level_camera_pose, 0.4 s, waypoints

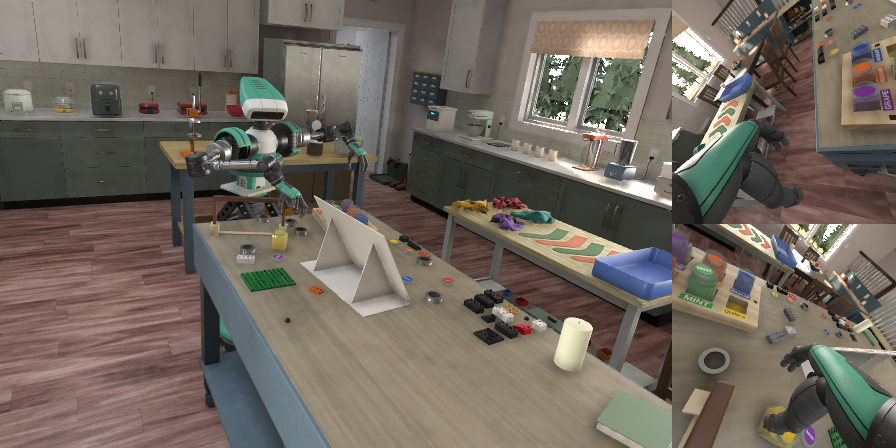R -132 638 1835, 0 100 0, 99 0 -13, 74, tips 15 2 124, 24 91 126, 6 91 126, -9 40 66, -21 39 59. L 151 576 2423, -1 100 0, -83 -1 55, 65, tips 15 -7 124, 24 -86 126, 6 -87 125, -10 -41 66, -21 -39 60. Base. Camera 770, 3 34 94, 100 -8 0
R467659709500600500599500487074t500500500i500500500m500500500r500500500l500500500 L538644856499600500417499555065t500500500i500500500m500500500r500500500l500500500 B500500500

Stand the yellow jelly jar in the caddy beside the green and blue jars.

R454665689499600500597501478075 Lt500500499l500500499
